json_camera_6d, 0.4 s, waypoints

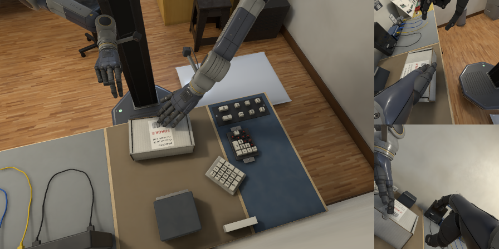R -224 -110 736, 11 95 30, 18 28 -94, 70, tips 15 4 124, 24 89 126, 7 89 126, -10 40 66, -22 40 59. L -15 -75 823, 5 17 99, 82 -57 6, 30, tips 55 -104 74, 27 -143 97, 7 -155 100, -16 -146 96, -40 -122 85. Base. Camera 768, 2 -47 -88
{"right": {"position": [-0.224, -0.110, 0.736], "rotation": [0.977, -0.158, 0.145, 0.184, 0.277, -0.943], "gripper": 0.070, "thumb": [0.015, 0.004, 0.124], "index": [0.024, 0.089, 0.126], "middle": [0.007, 0.089, 0.126], "ring": [-0.010, 0.040, 0.066], "little": [-0.022, 0.040, 0.059]}, "left": {"position": [-0.015, -0.075, 0.823], "rotation": [-0.568, -0.806, 0.163, 0.821, -0.568, 0.055], "gripper": 0.030, "thumb": [0.055, -0.104, 0.074], "index": [0.027, -0.143, 0.097], "middle": [0.007, -0.155, 0.100], "ring": [-0.016, -0.146, 0.096], "little": [-0.040, -0.122, 0.085]}, "base": [0.000, 0.000, 0.000]}

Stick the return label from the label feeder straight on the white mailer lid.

{"right": {"position": [-0.225, -0.107, 0.736], "rotation": [0.977, -0.157, 0.143, 0.183, 0.278, -0.943], "gripper": 0.070, "thumb": [0.015, 0.004, 0.125], "index": [0.024, 0.089, 0.126], "middle": [0.006, 0.089, 0.126], "ring": [-0.010, 0.040, 0.066], "little": [-0.021, 0.040, 0.059]}, "left": {"position": [0.006, -0.095, 0.791], "rotation": [-0.571, -0.806, 0.155, 0.818, -0.575, 0.025], "gripper": 0.030, "thumb": [0.056, -0.103, 0.075], "index": [0.027, -0.144, 0.097], "middle": [0.004, -0.154, 0.101], "ring": [-0.018, -0.145, 0.097], "little": [-0.040, -0.122, 0.085]}, "base": [0.000, 0.000, 0.000]}
